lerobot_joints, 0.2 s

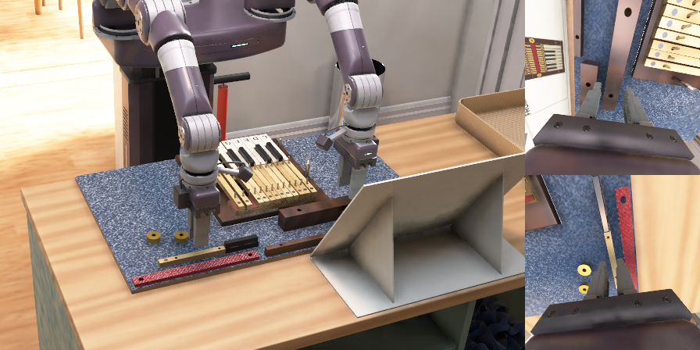R joints 3 72 9 41 0 55 87, 628 -214 923, 3 0 -100, 100 0 3, 18. L joints -5 63 12 54 0 51 95, 594 139 941, -1 0 -100, -100 1 1, 40. Torso joints 806. Base. Camera 1899 -732 1919, -76 39 -53, 42 91 6
{"right_j1.pos": 2.6, "right_j2.pos": 72.3, "right_j3.pos": 9.5, "right_j4.pos": 41.1, "right_j5.pos": 0.4, "right_j6.pos": 55.4, "right_j7.pos": 87.4, "right_grip.pos": 19, "left_j1.pos": -5.4, "left_j2.pos": 62.7, "left_j3.pos": 12.4, "left_j4.pos": 53.9, "left_j5.pos": -0.2, "left_j6.pos": 51.4, "left_j7.pos": 95.2, "left_grip.pos": 43, "t1.pos": 806.3, "forward.pos": 0.0, "left.pos": 0.0, "turn_left.pos": 0.0}

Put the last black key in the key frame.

{"right_j1.pos": 2.5, "right_j2.pos": 72.6, "right_j3.pos": 9.6, "right_j4.pos": 41.0, "right_j5.pos": 0.3, "right_j6.pos": 54.9, "right_j7.pos": 87.3, "right_grip.pos": 19, "left_j1.pos": -5.4, "left_j2.pos": 62.8, "left_j3.pos": 12.3, "left_j4.pos": 53.8, "left_j5.pos": -0.2, "left_j6.pos": 51.5, "left_j7.pos": 95.2, "left_grip.pos": 43, "t1.pos": 806.3, "forward.pos": -0.1, "left.pos": 0.0, "turn_left.pos": 0.0}
